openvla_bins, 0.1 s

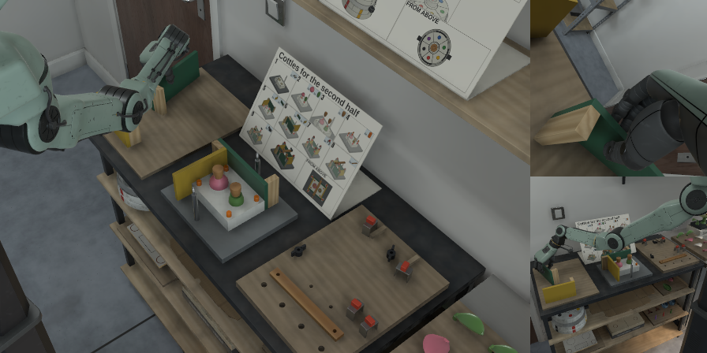R -312 -308 2122, 21 44 87, -81 -43 41, 24, tips 19 34 149, 31 77 150, 8 78 150, -13 48 80. Camera 1434, 0 -69 -73

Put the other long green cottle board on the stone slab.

128 128 128 128 128 128 35 128 130 128 128 126 128 128 126 128 128 128 128
